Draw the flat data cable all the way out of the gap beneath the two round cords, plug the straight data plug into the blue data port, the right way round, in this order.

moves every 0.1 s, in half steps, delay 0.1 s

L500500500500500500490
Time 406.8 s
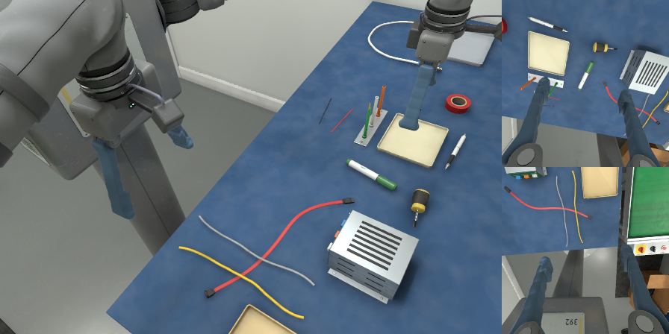C550 R457604335501600499452500412124e411561268 L571629390500600500452500413124e541582466

R495500494500502500500 L495506496499496496500
R489500486500504500500 L485518493498490491471
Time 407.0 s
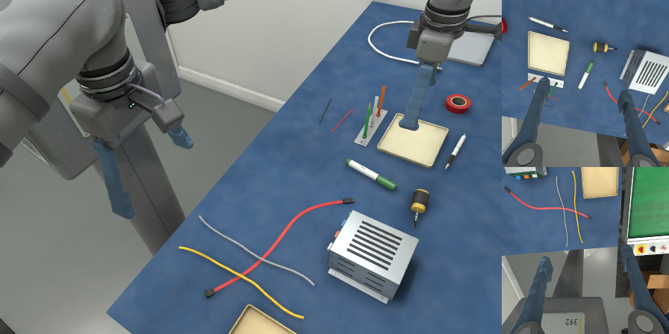C550 R457604335501600499452500412124e411561268 L571629390500600500452500412124e541582466

R478500467500508500500 L471536487495482484500
R466500448500510500500 L457552482495474476477
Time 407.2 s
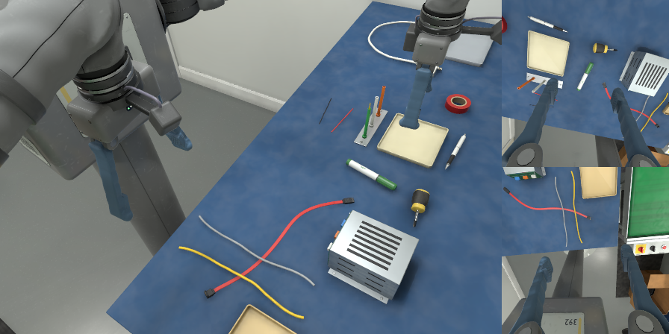C550 R456604333501600500451500413124e410561268 L569630389503600500454501411095e541582467

R453500426500516500500 L449564478493468470500
R442500408500520500500 L444570474492464466476
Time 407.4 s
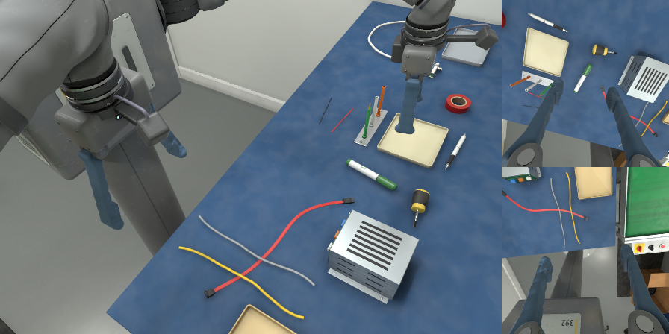C550 R454604329501600500448500414124e406561266 L566635388509600499461503408075e540584468

R435500399500522500500 L441572474491464464500
R433500393498522501500 L438574474491462464478
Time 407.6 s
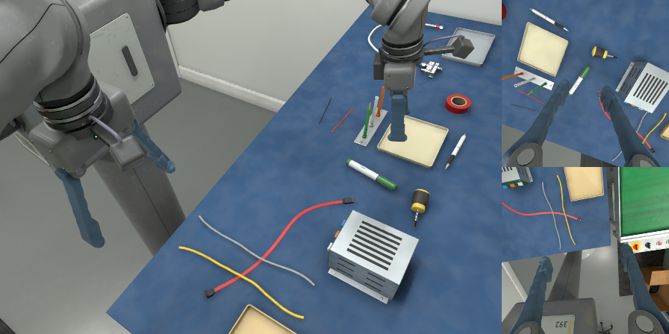C550 R449604322501600500444500417124e397562263 L562640386519598499470504405055e540586469

R435500399498522501500 L437576475491462464500
R441500407498520501500 L437580472491462464488
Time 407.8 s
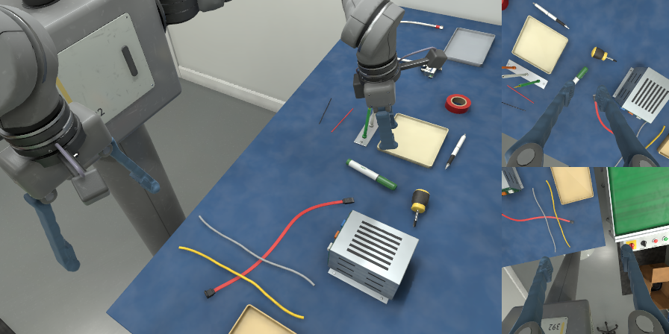C550 R444604314501600500439500421124e386563261 L557646384529596499481505402037e540587469

R453500426498516501500 L438590474491464467500
R464500445498512501500 L439602475493468470500
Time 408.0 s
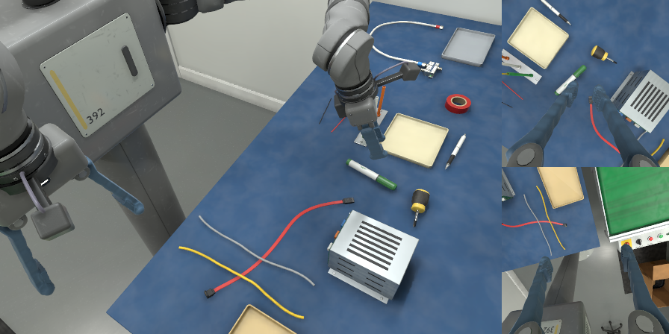C550 R439604306501600500435500424124e376564260 L552652382538592501491504400027e541589466

R477500465498508501500 L446608478494474475500
L454610482496480481500
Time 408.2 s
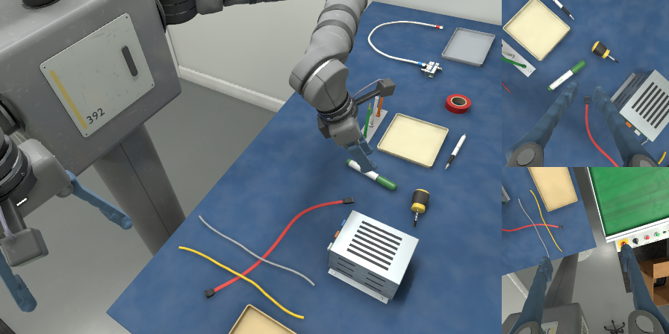C550 R437604302501600500432500426124e370565260 L548660380545589503500503400027e542592460

L464596485495486486500
L473576490
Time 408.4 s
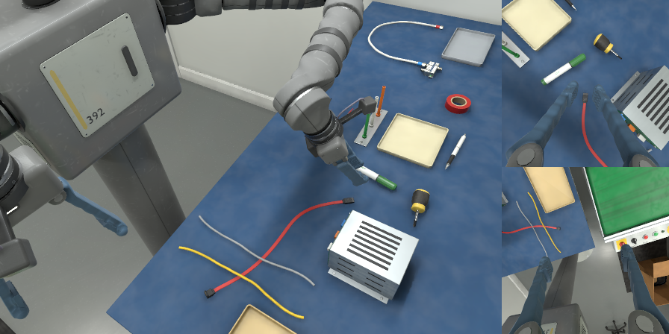C550 R436604301500600500431500427124e367566261 L544669379550587504506502400027e543597454

L482550493498496497500
L490528497499498498500
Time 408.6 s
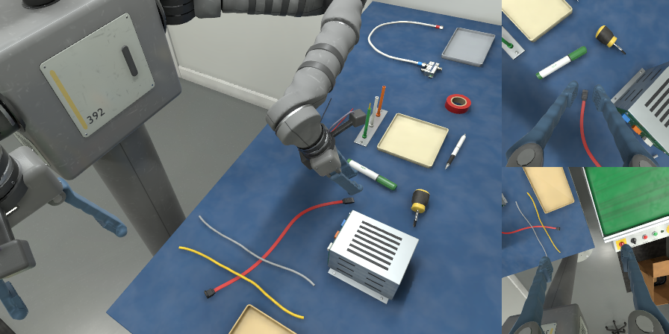C550 R435604301500600499431500427124e367566261 L542675378552586505508500400027e542601450

hold
hold
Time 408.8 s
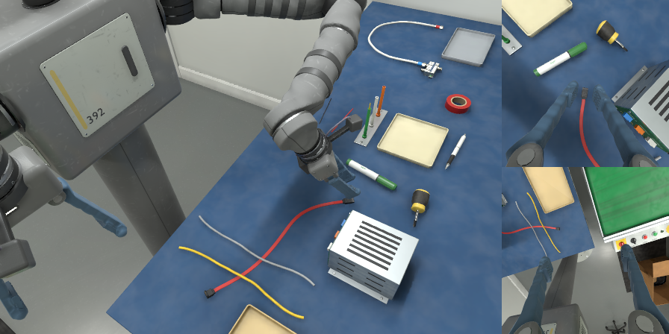C550 R435604301500600499431500427124e367566261 L542677378552585505509500400027e542602449

hold
hold
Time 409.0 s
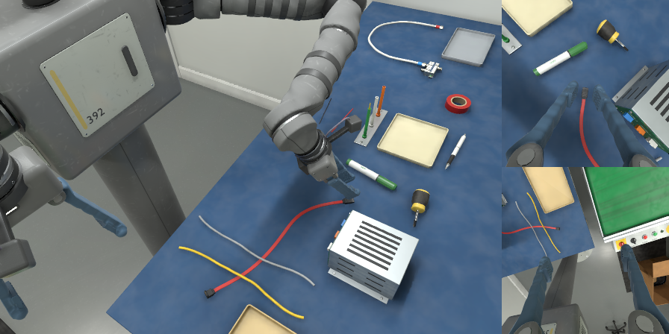C550 R435604301500600499431500427124e367566261 L542677378552585505509500400027e542603448

L500510500
L500520500
L500538500
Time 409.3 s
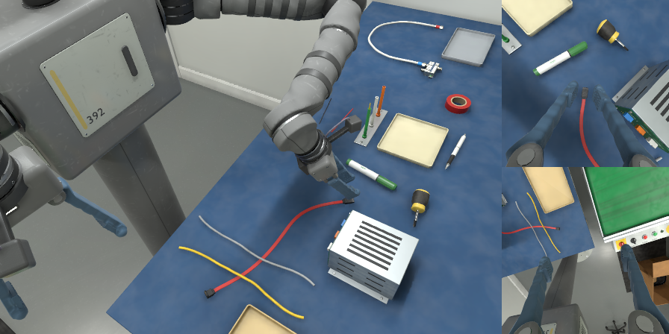C550 R435604301500600499431500427124e367566261 L542677378552585505509500400027e542603449

L502548499
L500552497
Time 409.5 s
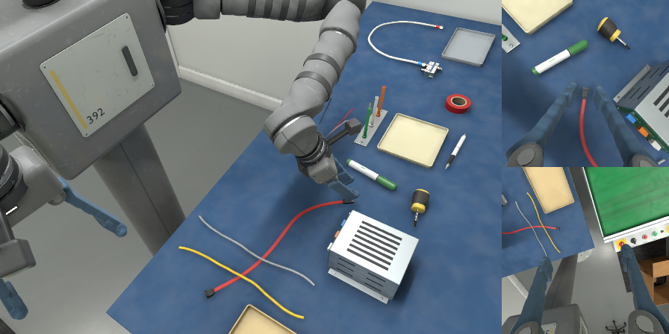C550 R436604301500600499431500427124e367566261 L542680378552585505509500400027e542604448

L500550497
L500540497
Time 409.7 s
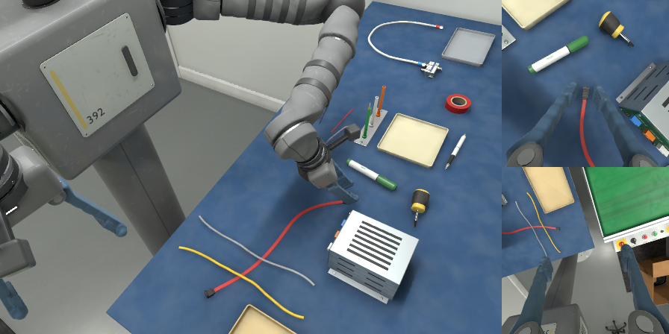C550 R436604301500600499431500427124e367566261 L542684378552585505509500400027e541607448

L500530500
L500518500
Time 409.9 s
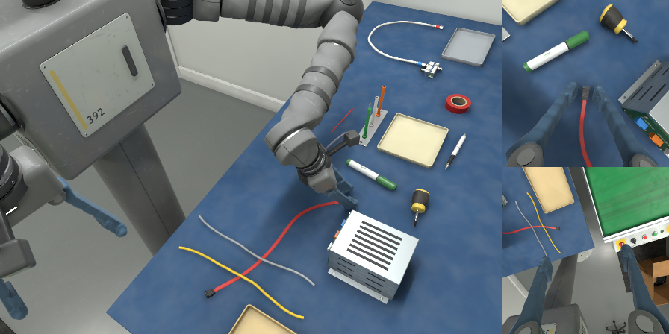C550 R436604301500600499431500427124e367566261 L542687377552585505509500400027e541609448

hold
hold
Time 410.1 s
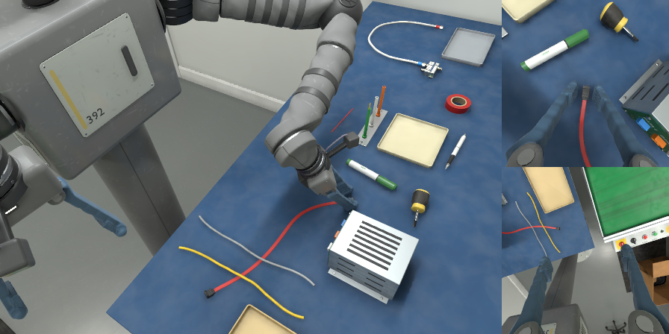C550 R435604301500600499431500427124e367566261 L542688377552585505509500400027e540610448

hold
L498506501
L497498500
L494500499
L490506497500502500490
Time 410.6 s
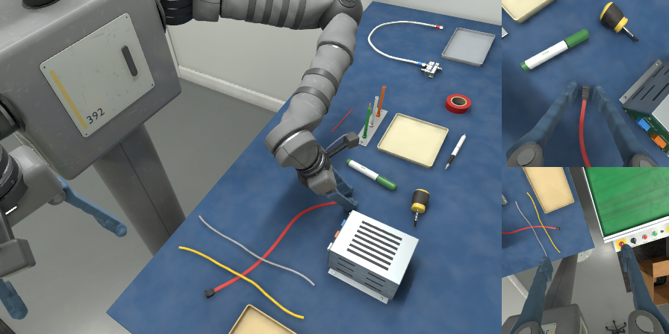C550 R435604301500600499431500427124e367566261 L542688377552585505509500400027e541610448

L490506497500502500473
hold
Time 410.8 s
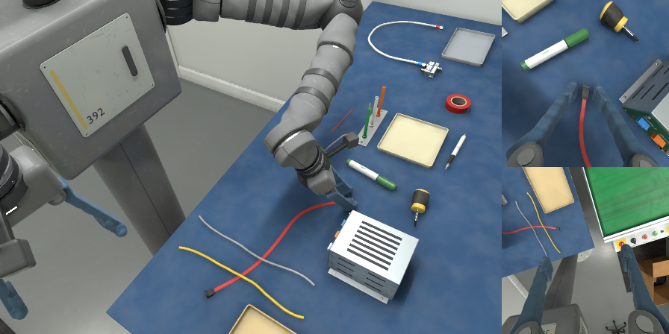C550 R435604301500600499431500427124e367566261 L541688377552585505509500400027e540610447

hold
hold
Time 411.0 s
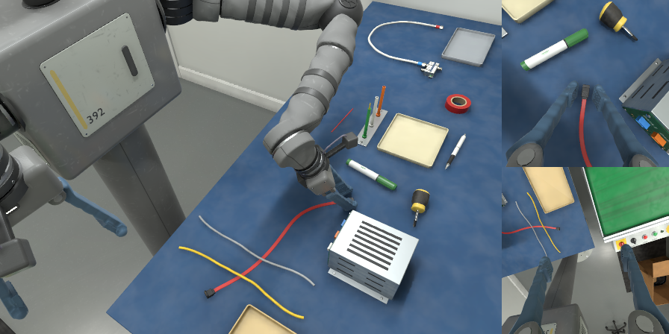C550 R436604301500600499431500427124e367566261 L541688377552585504508500400019e540610447

hold
hold
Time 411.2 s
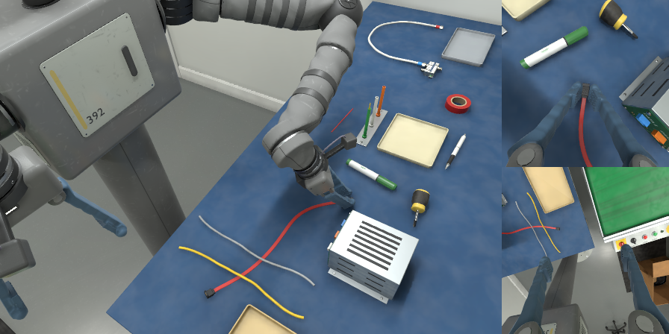C550 R435604301500600499431500427124e367566261 L541688377552585504508500400012e540610447

hold
L499490498500502500500
L495472496500504500500
L492440493499508498500
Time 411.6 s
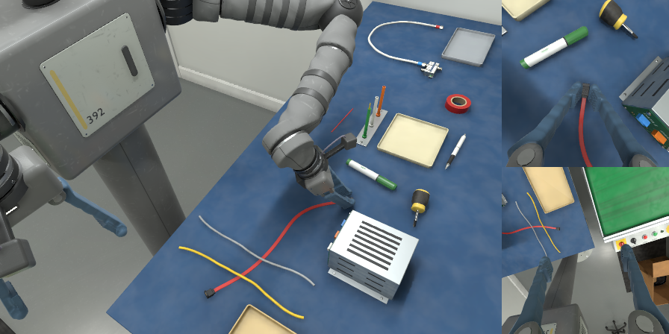C550 R436604301500600499431500427124e367566261 L540688377552585504508500400012e540610447

L486412491500512497500
L480390490499514496500
